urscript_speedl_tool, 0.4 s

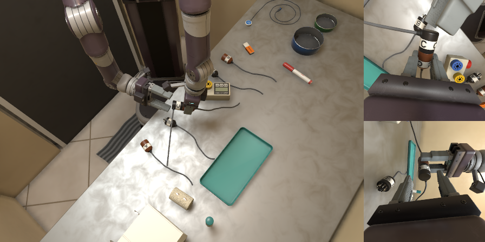R -120 860 474, 90 9 -43, 20 -95 23, 58. L -44 868 455, -20 98 -3, 11 5 99, 31. Camera 975, -7 91 42, 100 8 0

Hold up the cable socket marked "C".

speedl(in_tool([0.000, 0.001, 0.071, 0.00, 0.00, 0.00]), a=5) # right
rq_move(98) # right
speedl(in_tool([0.000, 0.000, 0.000, 0.00, 0.00, 0.00]), a=5) # left
rq_move(255) # left
